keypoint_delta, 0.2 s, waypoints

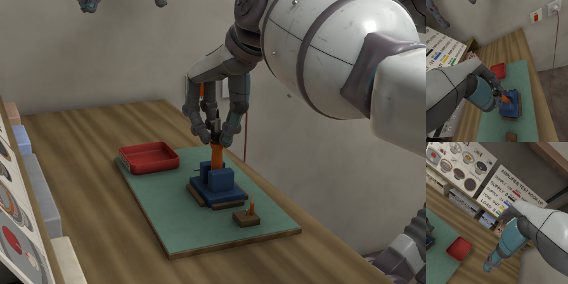R -159 135 1039, 0 100 0, -84 0 -54, 119, tips 21 -14 152, 30 130 154, 6 130 155. L 14 325 856, 1 100 1, 74 0 -68, 12, tips 21 -41 152, 34 -73 155, 8 -74 154. Camera 451, 1 37 93, 100 -2 0

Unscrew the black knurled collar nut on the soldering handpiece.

R500500500 L501499501493499514503499484t502489497i499507498m500505498
